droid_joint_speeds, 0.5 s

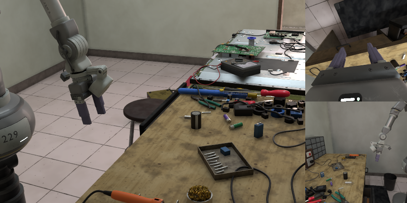R joints -22 27 -4 130 8 13 4, 417 133 98, 18 6 -98, -13 99 4, 66. Torso joints 116. Camera 1290 -693 637, -56 73 -39, 80 59 -5

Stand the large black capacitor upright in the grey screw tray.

[-0.16, 0.27, 0.09, -0.28, -0.08, -0.56, -0.08, 0.30, 0.000]
